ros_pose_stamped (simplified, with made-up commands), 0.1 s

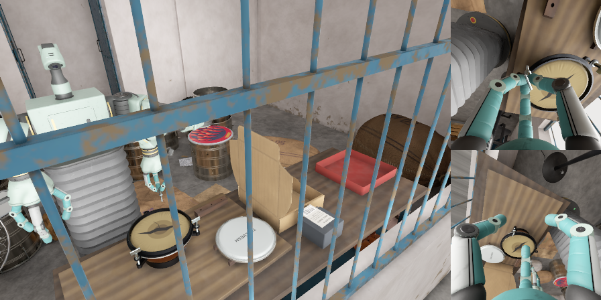R 611 -162 366, 0 0 -100, -99 11 0, 74, tips 0 -45 146, 39 22 147, -39 22 147. L 414 185 214, 0 0 -100, 68 73 0, 0, tips 0 12 146, 5 -2 145, -4 -4 146. Base. Camera 1303 -79 822, -74 49 -46, 57 82 -6
right_pose: {position: {x: 0.6112, y: -0.1624, z: 0.3659}, orientation: {x: 0.668, y: -0.744, z: 0.003, w: 0.000}}
right_gripper: {position: 0.0736}
right_thumb: {thumb_x: 0.0000, thumb_y: -0.0449, thumb_z: 0.1464}
right_index: {index_x: 0.0388, index_y: 0.0223, index_z: 0.1467}
right_middle: {middle_x: -0.0388, middle_y: 0.0223, middle_z: 0.1467}
left_pose: {position: {x: 0.4141, y: 0.1850, z: 0.2137}, orientation: {x: -0.367, y: -0.930, z: -0.001, w: 0.002}}
left_gripper: {position: 0.0001}
left_thumb: {thumb_x: 0.0000, thumb_y: 0.0124, thumb_z: 0.1459}
left_index: {index_x: 0.0054, index_y: -0.0020, index_z: 0.1454}
left_middle: {middle_x: -0.0044, middle_y: -0.0043, middle_z: 0.1462}
base: {forward: 0.0000, left: 0.0000, turn_left: 0.000}

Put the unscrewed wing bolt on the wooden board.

right_pose: {position: {x: 0.6113, y: -0.1625, z: 0.3659}, orientation: {x: 0.668, y: -0.744, z: 0.002, w: 0.000}}
right_gripper: {position: 0.0741}
right_thumb: {thumb_x: 0.0000, thumb_y: -0.0446, thumb_z: 0.1464}
right_index: {index_x: 0.0388, index_y: 0.0229, index_z: 0.1467}
right_middle: {middle_x: -0.0388, middle_y: 0.0229, middle_z: 0.1467}
left_pose: {position: {x: 0.4209, y: 0.2262, z: 0.2134}, orientation: {x: -0.272, y: -0.962, z: 0.000, w: 0.002}}
left_gripper: {position: 0.0189}
left_thumb: {thumb_x: 0.0000, thumb_y: -0.0073, thumb_z: 0.1344}
left_index: {index_x: -0.0184, index_y: 0.0102, index_z: 0.1261}
left_middle: {middle_x: 0.0203, middle_y: 0.0119, middle_z: 0.1249}
base: {forward: 0.0001, left: -0.0002, turn_left: 0.000}
